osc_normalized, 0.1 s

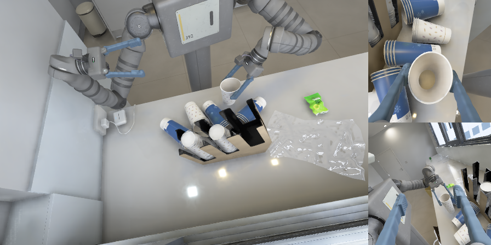R 297 -269 421, 16 98 -10, 94 -18 -30, 100. L 353 44 150, 1 -58 -82, -100 -2 0, 77. Camera 825 -194 866, -47 0 -88, 28 95 -16

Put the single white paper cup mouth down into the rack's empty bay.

[0.036, 0.029, 0.009, 0.026, 0.067, -0.006, -0.55, 0.021, -0.012, 0.092, -0.046, 0.056, 0.047, -0.23]
